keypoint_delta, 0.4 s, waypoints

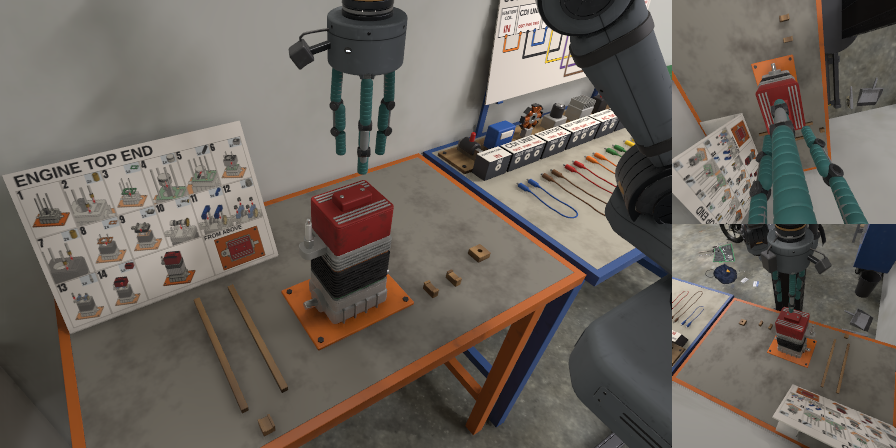R 46 345 580, 2 100 1, 87 -1 -49, 55. Base. Camera 684, 1 65 76, 100 -2 0

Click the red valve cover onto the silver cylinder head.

done
